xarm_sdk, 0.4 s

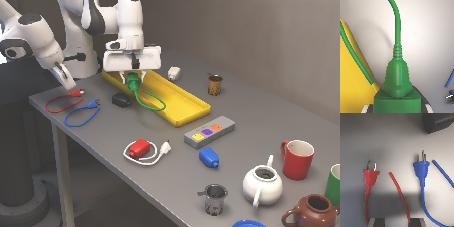R 396 137 89, 2 36 -93, 100 -7 0, 28. L 538 327 119, 30 -14 -94, -42 -91 0, 42. Camera 1733 -436 861, -67 52 -53, 60 80 4
right.set_servo_cartesian([396.3, 137.2, 88.6, -179.9, -21.2, 86.1])
right.set_gripper_position(301)
left.set_servo_cartesian([538.5, 326.7, 118.6, 179.8, -19.6, -24.8])
left.set_gripper_position(444)

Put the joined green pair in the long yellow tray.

right.set_servo_cartesian([345.0, 158.9, 69.6, -180.2, -21.3, 79.1])
left.set_servo_cartesian([533.1, 393.3, 111.6, 180.0, -19.2, -11.8])
left.set_gripper_position(15)
